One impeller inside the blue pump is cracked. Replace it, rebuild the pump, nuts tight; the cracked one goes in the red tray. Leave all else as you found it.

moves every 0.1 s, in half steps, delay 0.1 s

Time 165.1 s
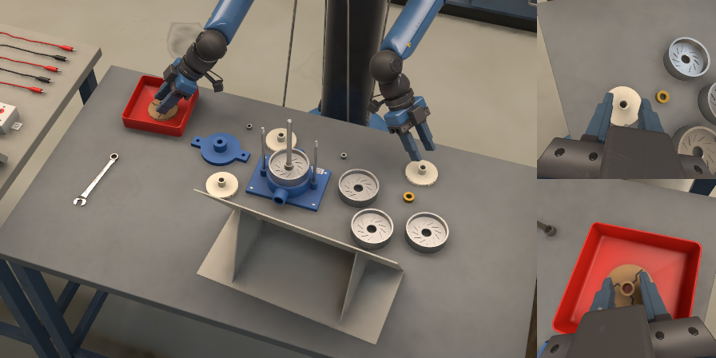C553 R422852579437577487480500598038e494767646 L586841527543576451425500434038e601765618

R500462500 L504528494
R504450498500498500500 L508542492500500502500
R512448494500492500500 L508550490
R542460484500474500500 L506540494
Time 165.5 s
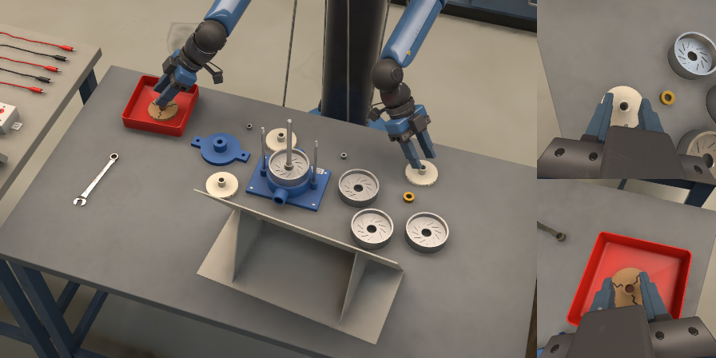C553 R422844579437577486479500598038e496766649 L587848526542576452425499434038e599766616

R572476471502454500500 L504524496
R590488463500438500500 L504512500502500500500
R596494461498428500500 L500502500502500500462
R592498463500426500500 L498498500500500500500
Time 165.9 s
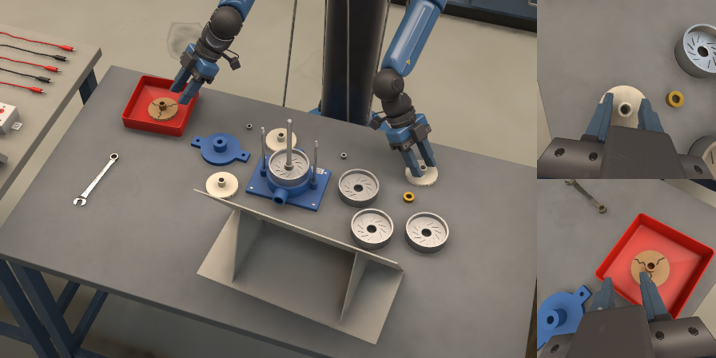C553 R441839572449577461438500579038e499763663 L588853525542577452425500434038e596767613

R586502467500426500500
R578504469498430498500 L500500500
R572502471498436498500
R574502475500436500500
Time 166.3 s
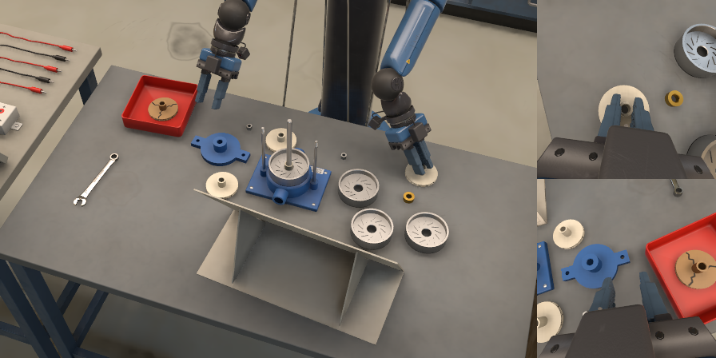C553 R456839566472577442410500543038e501761667 L588853525542577452425500434018e596767613

R578502477500434500500
R582504477500430498500
R588504473498426498500
R596506473498424498500
